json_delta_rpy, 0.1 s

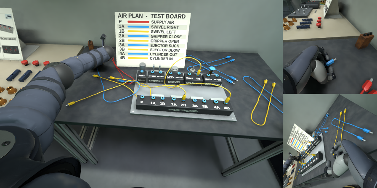R 580 -364 103, -14 98 -13, 92 8 -39, 13, tips 17 27 107, 18 67 107, 6 43 75, -10 40 66, -21 39 59. L 655 619 -13, 49 32 -81, 54 -84 0, 13, tips 17 -27 107, 18 -67 107, 6 -44 74, -10 -40 66, -21 -39 59. Base. Head 26 49. Camera 120 33 528, 59 29 -75, 44 -90 0

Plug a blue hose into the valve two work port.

{"left": {"grip": 0.07, "thumb": {"thumb_x": -1.0, "thumb_y": -1.0, "thumb_z": 0.0}}}
